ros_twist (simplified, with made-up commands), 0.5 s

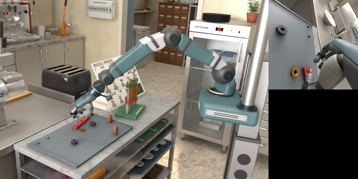R 686 322 76, 11 -13 -99, 77 64 0, 19, tips 17 23 106, 17 71 108, 6 44 74. Base. Camera 110 1444 670, 26 -91 -33, -95 -29 6

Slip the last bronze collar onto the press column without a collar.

twist: {linear: {x: 0.000, y: 0.000, z: -0.069}, angular: {x: 0.00, y: 0.00, z: 0.00}}
gripper: {position: 0.019}
thumb: {thumb_x: 0.000, thumb_y: 0.000, thumb_z: 0.000}
index: {index_x: 0.000, index_y: 0.000, index_z: 0.000}
middle: {middle_x: 0.000, middle_y: 0.000, middle_z: 0.000}
cmd_vel: {linear: {x: 0.000, y: 0.000}, angular: {z: 0.000}}
